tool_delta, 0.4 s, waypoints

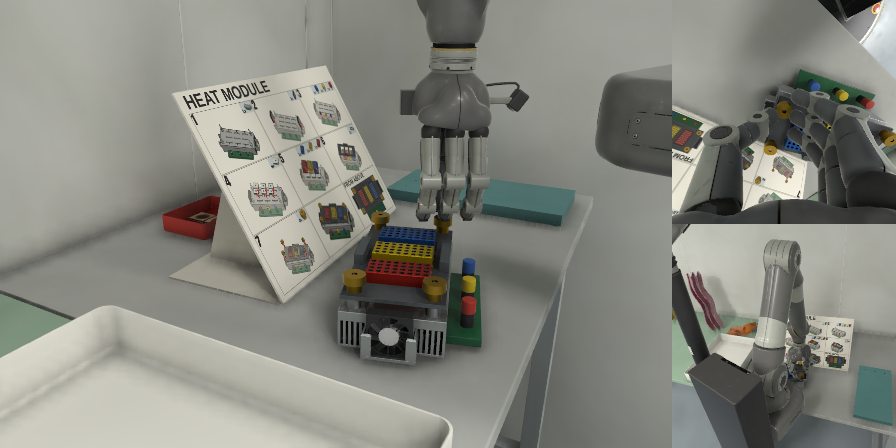R 148 247 744, 0 100 0, 3 0 -100, 14, tips 0 -20 176, 30 18 178, 0 17 178, -30 17 178. Base. Camera 361, 0 35 94, 100 0 0

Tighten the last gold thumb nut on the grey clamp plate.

R500500509500500440500t500500500i500500501m500500500r500500501 B500500500
